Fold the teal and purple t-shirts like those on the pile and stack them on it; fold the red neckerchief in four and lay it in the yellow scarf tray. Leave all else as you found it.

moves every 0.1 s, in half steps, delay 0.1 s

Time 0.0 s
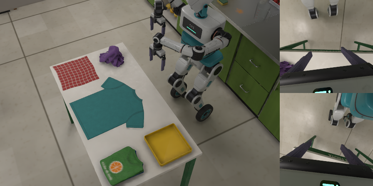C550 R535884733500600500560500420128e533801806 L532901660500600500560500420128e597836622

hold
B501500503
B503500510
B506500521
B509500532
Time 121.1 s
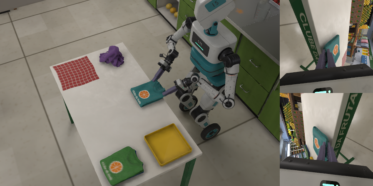C550 R525925639441556442551582526009e568916748 L543925605418556488448418474008e660918581

R491444495499500504500 L489444494497500504500
R485440492497500504500 L485442492497500504500
R481442491497500504500 L481442491497500504500
R477444489497500504500 L477442489497500506500
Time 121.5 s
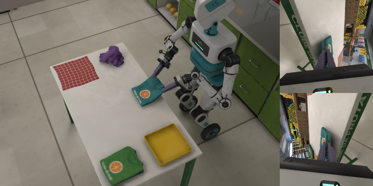C550 R523913638439553441549584524009e563914744 L541913604416553487451416476008e653917579

R476444486497500506500 L476442486
R474442486 L474444486499500504500
R474442486499500504500 L473444488497500506500e452488499
R473444488497500506500 L476444486497500506500
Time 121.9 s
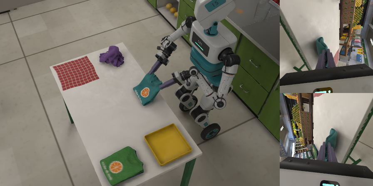C550 R517900635438550440547585523009e556911737 L535900601415550487454415477008e642914577

R473444488 L475442488
R474444486497500504500 L474442486497498504500
R474444486 L472444486
R474444486500500502500 L474444486499500504500
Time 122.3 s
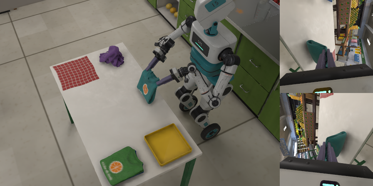C550 R512888632436547439544587522009e549906730 L529887598413548485456413478008e631910577

R477442489497500504500 L478442487499500504500
R483442492497500504500 L483442490497500504500
R490440497497500504500 L490442497
R496440497 L496442499499500504500
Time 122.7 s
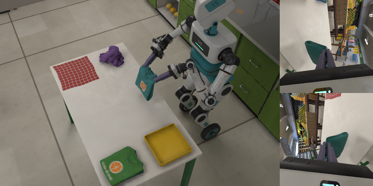C550 R507875630436545439542588521009e543900723 L525875596412546485458412479008e621903575

R498444500499500504500 L500442500499500504500
R500446500 L500446498497500504500
R500454500497500504500 L500454500e469474504
R500462500 L500460500500500502500
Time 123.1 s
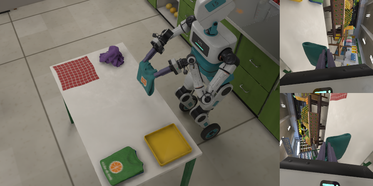C550 R507863630435544438540589520009e538893717 L525863596411543485460411480008e613896574

R500472500 L500470500500500502500
R500478500 L500480500
R500488500 L500490500
L500496500
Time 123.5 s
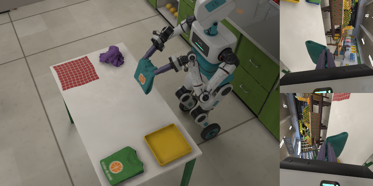C550 R507857630434543438540590520009e536889714 L525857596411543485460410480008e609892575

hold
hold
hold
hold
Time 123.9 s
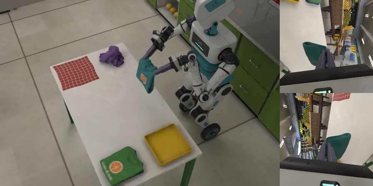C550 R507857630434543438540590520009e536888714 L525857596411543485460410480008e608892575

hold
hold
hold
hold
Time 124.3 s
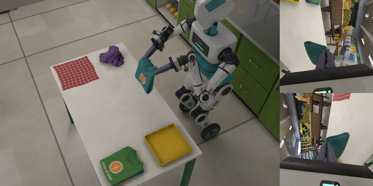C550 R507857630434543438540590520009e536888714 L525857596411543485460410480008e608892575

hold
hold
hold
hold
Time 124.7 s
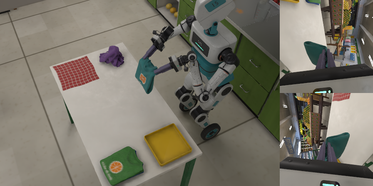C550 R507857630434543438540590520009e536888714 L525857596411543485460410480008e608892575

hold
hold
hold
hold
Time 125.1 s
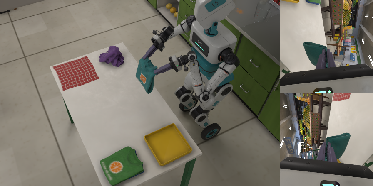C550 R507857630434543438540590520009e536888714 L525857596411543485460410480008e608892575

hold
B501500503
B502500508
B503500516
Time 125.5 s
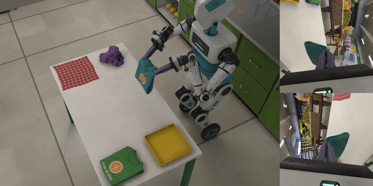C550 R507857629435543437539590520009e536888714 L525857595411543484461410480008e608892574

B504500524
R500500498 L500500498 B506500532
B507500539
R500500498 B508500546
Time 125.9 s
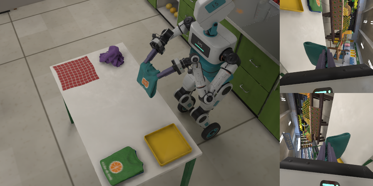C550 R509857617440543432538590523009e532888706 L530857585413543477462410477008e614892572

L502500498 B509501552
B510501557
R502500498 B511501562
B512501568
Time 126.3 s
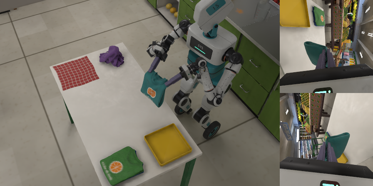C550 R518857594452543423533590529009e525888686 L544857565418543463467410471008e628892566

B512501572
B513501575
L502500500 B513501578
L502500500500498500500 B514501580
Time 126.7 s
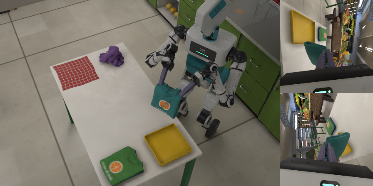C550 R535857565470543415526590536009e522888657 L567857543428543445474410464008e648892563

B514501581
B514501582
B514501582
B514501581
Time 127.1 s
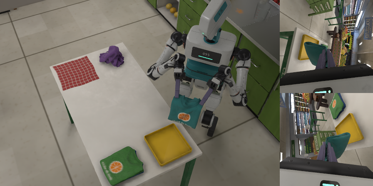C550 R561857539492543410516590541009e525888625 L598857526444543429484410459008e671892565

B514501579
B513501576
B512501573
B512500569
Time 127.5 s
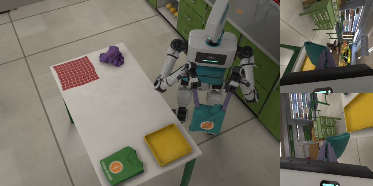C550 R592857520514543411506590544009e536888595 L630857516463543418494410456007e692892572

B512500565
L498500498 B511501560
B509501555
B508500549
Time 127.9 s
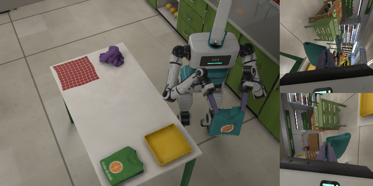C550 R619857511531543415497590544009e551888573 L657857514480543412503410456007e708892582

L498498502 B507500542
R498500500 B506500534
B505500527
R498500500 L498500500 B504500520
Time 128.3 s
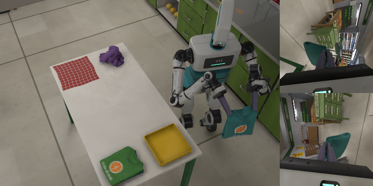C550 R637857508541543420492590543009e563888560 L674857516491543410509410457007e717892590

B502500513
R496500499 L498500500
R498498502 B502500496
B505500487
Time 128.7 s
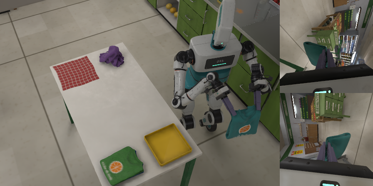C550 R641857508544543421491590543009e566888557 L678857517493543410510410457007e719892592

B508500479
R498502498 L498500498500502500500 B512500471
R498500500 B515500463
B518499455
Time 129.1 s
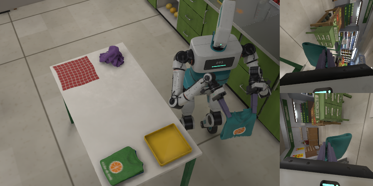C550 R631857503538542418494590544009e561888557 L669856509486543411506410456007e716892584

R498500500 B520499448
L498500500 B523499442
B525499436
B527498431
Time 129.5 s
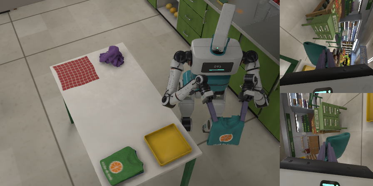C550 R608857495524542413501590544009e549888560 L646857495471543414499410456007e706892562

L498500500 B529498427
R498500500500502500500 B530498424
B531498421
B532497420
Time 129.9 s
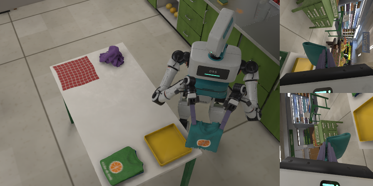C550 R575857491503543410512590543009e533888567 L612857482453543423489410457007e686892534

B532497419
B531498420
B531498421
B530498423
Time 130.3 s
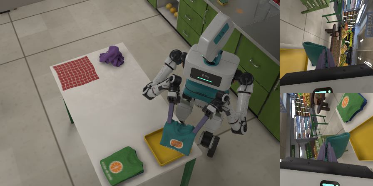C550 R539857495481543412522590538009e517888579 L572857477435543437479410461007e657892509

B529498426
B527498430
B526498435
B523499441
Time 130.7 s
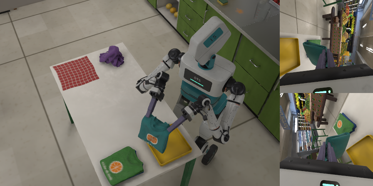C550 R508857506461543418530590533009e505888594 L537857481423543453471410467007e626892494

B521499448
B518499454
B515500461
L502500500 B512500469
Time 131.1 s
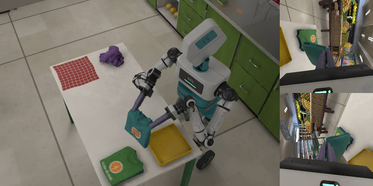C550 R488857518449543425535590528009e498888605 L513857489416543465466410472007e602892487

R502498498 B509500478
R502500498 L502500498 B505500487
R502500498 L502500498
hold
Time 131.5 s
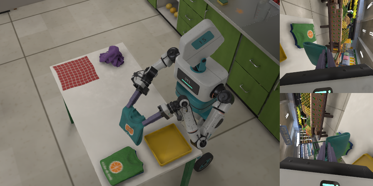C550 R481857523445543428536590526009e496888611 L504857492415543471464410474007e591892485

L502498500
hold
hold
L500500500
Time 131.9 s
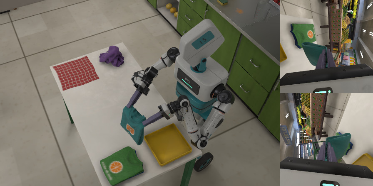C550 R482857522445543428536590526009e497888610 L505857492415543470464410474007e591892485

hold
hold
hold
hold
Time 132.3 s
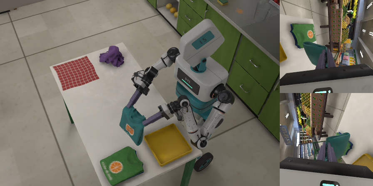C550 R482857522445543428536590526009e497888610 L505857492414543470464410474007e591892485

hold
hold
hold
R495500493 L495500493
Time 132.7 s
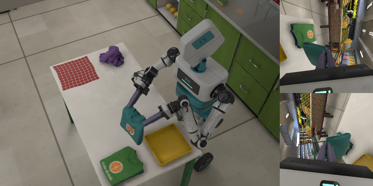C550 R482857522445543428536590526009e497888610 L505857492415543470464410474007e591892485

R490500484 L490500484
R485500476500502502500 L484500473500502502500
R480500469498504502500 L476500466498504502500
R475500460498504502500 L471502460498504502500
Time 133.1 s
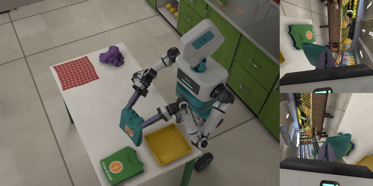C550 R479857519444542429536590525009e497887609 L502857488414542471465410474007e592892484

R472500456498504502500 L466500453497504504500
R468502453497504504500 L463502448
R469502451 L463502448500504502500
R466502453498504502500 L463502448497504504500
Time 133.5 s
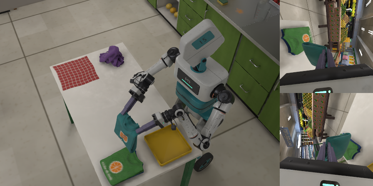C550 R473858508441540430535591523009e497886605 L494857477413541473465409476007e594891482

R466502453497504504500 L463502448497504504500
R468502453497504504500 L463502450497504504500e496494499
R466502453497504504500 L463502450497504504500
R466504453 L460506452499504504500
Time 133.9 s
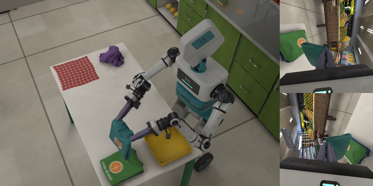C550 R465858498438539432534592521009e498883600 L486858466411539475466408479007e594889480

R466506455498504502500 L461506450499504504500
R466508455497504504500 L462508452497504504500
R468510455497504504500 L462510452497504504500
R466512457497504504500 L460514454497504504500
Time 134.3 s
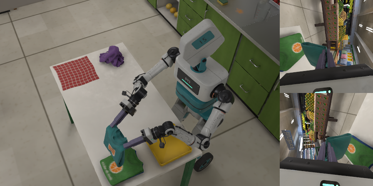C550 R457860488436537433533592519009e500880594 L477860455410537478467408481007e593886479

R466516457497504504500 L460516454497504504500
R466518457497504504500 L462518456
R467518459498504502500 L463518458498502502500
R472516466498502502500 L467516463497504504500
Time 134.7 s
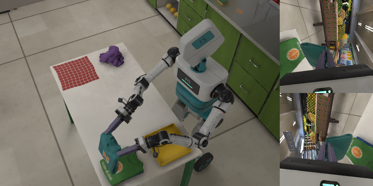C550 R450863478433535435531593517009e503877588 L468864445408535480468407483007e590882479

R478514473498502502500 L472514470
R483510479498502502500 L481510477
R488508486 L486506486
R495502493 L493502493
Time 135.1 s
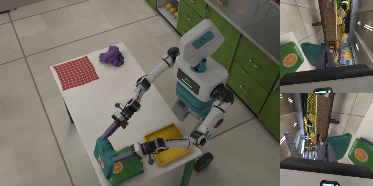C550 R445866472431533435531594516009e505874584 L463867439408534481469406484007e586878480

R498500498 L498502500500502502500
L500500500
hold
hold
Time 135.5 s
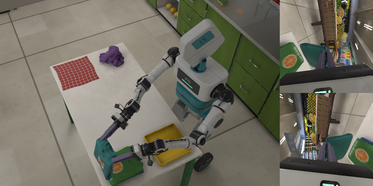C550 R444867472431533435531594516009e506873583 L462867438407533482470406484007e586877480

hold
hold
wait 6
R502504500 L502504500
R504508501 L504510499500500498500
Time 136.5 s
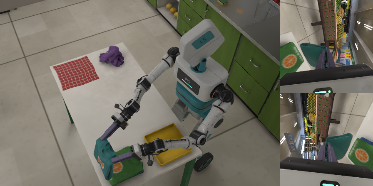C550 R444867472431533435531594516009e506873583 L462867438407533482470406484007e586877480

R506514499 L506514497
R508518499500502498500 L508518499500500498500
R510524499 L512524500500498498500
R512528500502500498500 L514528500500498498500
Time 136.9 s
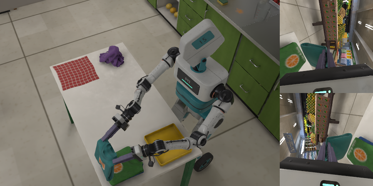C550 R446870472431534436532594516009e506875583 L464870438408534482468407484007e587879480

R514532502502500498500 L514532502501500496500
R514534504 L514532502503500496500
R515536506503500496500 L515534506503500496500
R515534508503500494500 L517534508503500494500e512522504
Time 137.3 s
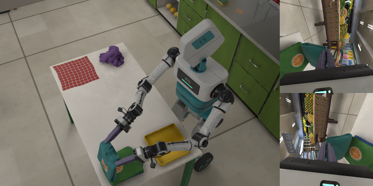C550 R449877472432536436533593517009e507879584 L467878438409537482466408482007e590883479

R517534508503500492500 L519534509503500492500e511522506
R519534509503500492500 L519534511503500492500
R521534511503500492500 L519532511503500492500
R523530511503500492500 L523532511505502493500
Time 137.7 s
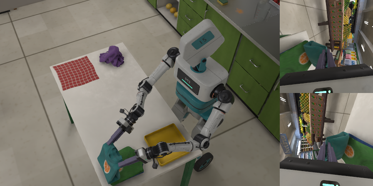C550 R453885474434541437538591519009e508883586 L471885440411542482461410480007e593888480

R523530511505500493500 L525528512505502493500
R525528512505500493500 L524528514503500492500
R526528514505500491500 L524528514503500492500
R524528514503500490500 L526530514505500491500
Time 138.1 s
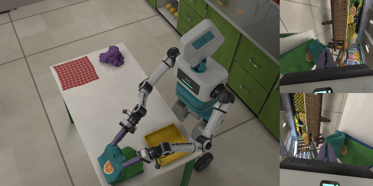C550 R458892477436547439543588522009e509887588 L476891443413547484456413478007e597891480

R524528514503500492500 L524528514505500493500
R524530514505500493500 L524528514503500492500
R525528512505500493500 L525528512503500490500
R525530512505500491500 L524530514505502491500
